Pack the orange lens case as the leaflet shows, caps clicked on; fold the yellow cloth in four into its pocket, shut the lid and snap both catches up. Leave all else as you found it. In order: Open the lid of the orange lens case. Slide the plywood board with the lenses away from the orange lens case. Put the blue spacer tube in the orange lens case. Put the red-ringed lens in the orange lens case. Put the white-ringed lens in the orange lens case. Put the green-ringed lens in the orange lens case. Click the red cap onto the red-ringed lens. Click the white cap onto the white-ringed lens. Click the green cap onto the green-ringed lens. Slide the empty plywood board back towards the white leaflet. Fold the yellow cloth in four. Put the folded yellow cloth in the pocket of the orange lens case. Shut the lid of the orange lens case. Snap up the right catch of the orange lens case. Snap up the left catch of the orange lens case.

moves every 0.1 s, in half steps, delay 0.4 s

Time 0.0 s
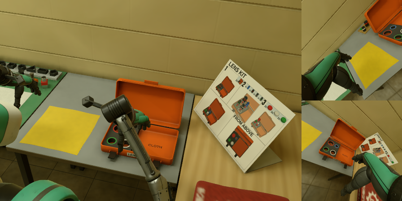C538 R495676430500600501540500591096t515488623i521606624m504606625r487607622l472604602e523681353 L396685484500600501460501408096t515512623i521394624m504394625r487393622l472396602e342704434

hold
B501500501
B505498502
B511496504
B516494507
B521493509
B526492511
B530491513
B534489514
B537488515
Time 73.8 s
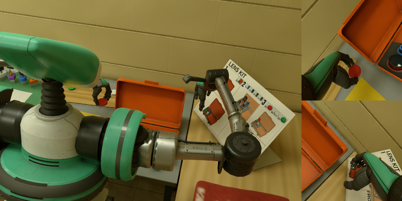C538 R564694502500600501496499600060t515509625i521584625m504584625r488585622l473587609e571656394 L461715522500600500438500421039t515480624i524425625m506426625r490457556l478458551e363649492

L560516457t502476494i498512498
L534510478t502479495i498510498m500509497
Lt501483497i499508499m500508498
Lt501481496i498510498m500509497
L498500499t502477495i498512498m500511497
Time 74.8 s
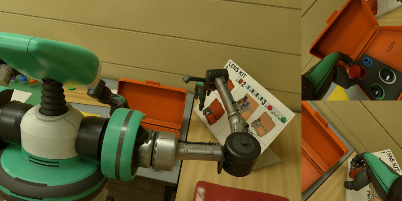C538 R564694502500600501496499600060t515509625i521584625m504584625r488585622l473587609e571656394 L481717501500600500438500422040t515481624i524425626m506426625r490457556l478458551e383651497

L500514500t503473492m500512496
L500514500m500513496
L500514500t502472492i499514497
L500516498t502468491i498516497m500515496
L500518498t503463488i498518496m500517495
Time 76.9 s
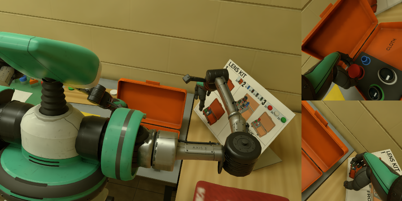C538 R564694502500600501496499600060t515509625i521584625m504584625r488585622l473587609e571656394 L481722502501600500438501422045t514482624i524422625m506424625r490457556l478458551e383653497

L418472519498506500500r500502503l500500503e404480478
L412482544498512500500r500501503l500500502
L416494563499516502500m500499500
L425502575499516502500i500499500r500500502l500500501
L446504591498514500500r500500502l500500501
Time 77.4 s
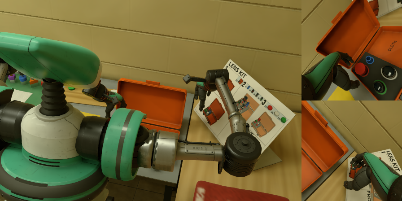C538 R564694502499600501496499600060t515509625i521584625m504584625r488585622l473587609e571656394 L475713502501600501438501422059t515490624i524415625m507417625r490460561l479460556e375649496

L466506601500512500500t500501500m500499500r500499501e484502492
L490506605500508500500r500499501l501501501e516500508
L507508607500506500500i500499500e538504520
L519510606500504500500e551510525
L525514605502504501500e562516528
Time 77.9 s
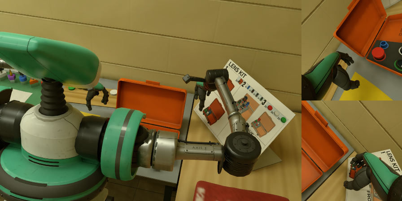C538 R564694502500600501496499600060t515509625i521584625m504584625r488585622l473587609e571656394 L454712521500600499428500431059t515490624i524416625m507416625r491461565l478460559e354649488

L533516603e572522528
L540522599502502500500e582530526
L547526596e596534522
L548534587e605540516
L539546571
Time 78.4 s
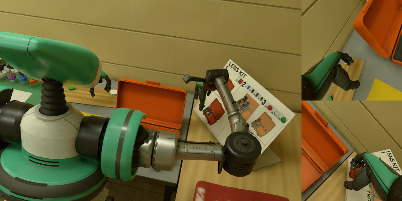C538 R564694502500600501496499600060t515509625i521584625m504584625r488585622l473587609e571656394 L456714546500600499425499434061t515491624i524415625m507415625r491460566l479461560e364651493

L525550554
L513538528
hold
hold
L500500498
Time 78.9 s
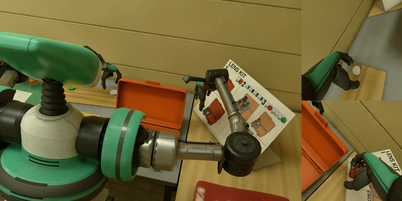C538 R564694502500600501496499600060t515509625i521584625m504584625r488585622l473587609e571656394 L466721570500600498424499435061t515491624i524415625m507415625r491460566l479461560e388660498

L500504498t500497500i500503500m500503500
L500520500t501491500i499505500m499504500r499500499
L502536500t500498500i500502500m500502500r499500500
L502544500t500495500i500503500m500502500
L502540501t501485498i499509499m500508499r500499498l500500498
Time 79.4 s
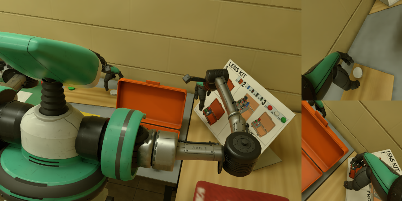C538 R564694502500600501496499600060t515509625i521584625m504584625r488585622l473587609e571656394 L468726574500600499424499435061t515491624i524415625m507415625r491460566l479461560e394664497

L500524500t500497500i500502500m500501500r500499500l500499500
L500508500t500504500m500499501r500500501l500500501
L498508499t499509501i500497501l500500501
Lt500499501i500502501m500502501
Li500505500m500504500
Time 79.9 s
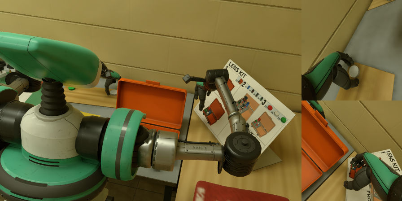C538 R564694502500600501496499600060t515509625i521584625m504584625r488585622l473587609e571656394 L468734574500600499424499435046t515482624i524421625m506421625r490460565l479461559e397669496

Lt500494500m500505500
L498510499t500493499i500506500m500505500
Li500505500m500504500
Li500505500m500504500
L498512499t500501500i500502500m500499500
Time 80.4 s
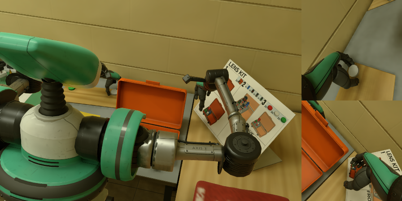C538 R564694502500600501496499600060t515509625i521584625m504584625r488585622l473587609e571656394 L469734574501600500424501435046t515484625i524423626m506423625r490460566l478461560e397669496

Lt501486497i499507498m500506498r500500499l501500499
Lt502470491i498514496m499513495r500500497l501500497
Lt504460484i498521494m499519493
Lt504461485i498519495r500500497l501500497
L498492499i498520494m500518493r500500497l501500497
L498456499
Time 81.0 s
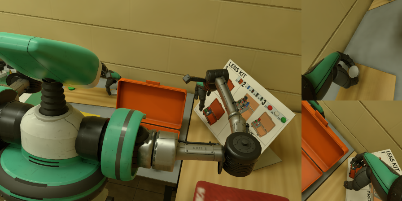C538 R564694502500600501496499600060t515509625i521584625m504584625r488585622l473587609e571656394 L469734574501600500424501435037t515479624i524427625m506428625r490460566l479461559e397669496

L490426486i497520495r500500497l500500498e455450509
L477418456r500499497l500500498e419436507
L462438425t503464486i497519495m500518494l500500498e395440498
L453458406t503465487m500517494r500499498l500499498e390450487
L453476396t503466488i498518495m500516495r500499498e398460479
